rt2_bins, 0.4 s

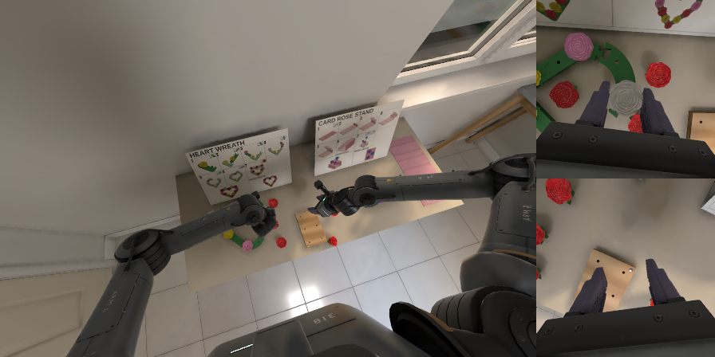R 331 -266 108, 24 17 -96, 56 -83 0, 57. L 374 -37 88, 37 -5 -93, -14 -99 0, 44. Base. Camera 214 -16 893, 35 -10 -93, -28 -96 0

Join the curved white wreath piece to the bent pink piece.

0 128 128 128 128 128 128 102 134 139 108 128 128 128 162 128 128 128
